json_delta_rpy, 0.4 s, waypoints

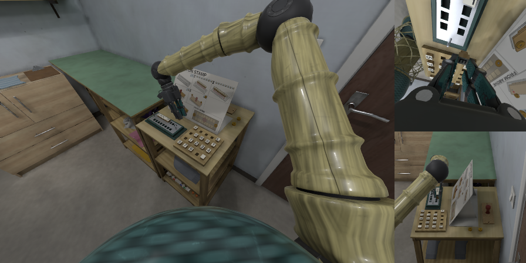R 712 38 113, -28 -32 -91, 74 -67 0, 21. Head -5 46. Camera 131 -7 565, 70 -6 -71, -8 -100 0

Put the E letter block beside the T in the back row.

{"arm": {"position": {"x": 26.9, "y": 58.1, "z": -28.0}, "rotation": {"roll": 0.3, "pitch": 0.1, "yaw": 0.1}, "grip": 0.10}}
